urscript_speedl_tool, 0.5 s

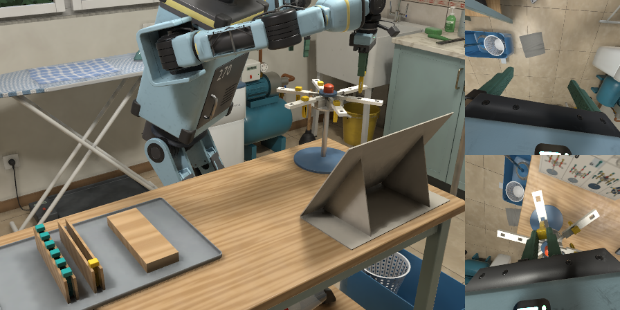R 397 442 1555, 0 100 1, -41 0 -91, 17. L 277 532 2183, 0 100 0, -41 0 91, 110. Base. Camera 770, 0 42 91, 100 0 0

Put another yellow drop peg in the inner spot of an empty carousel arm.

speedl(in_tool([-0.001, -0.002, 0.020, 0.00, 0.00, 0.02]), a=5) # right
rq_move(234) # right
speedl(in_tool([0.000, 0.000, 0.000, 0.00, 0.00, 0.00]), a=5) # left
rq_move(0) # left
set_base([0.000, 0.000, 0.000])
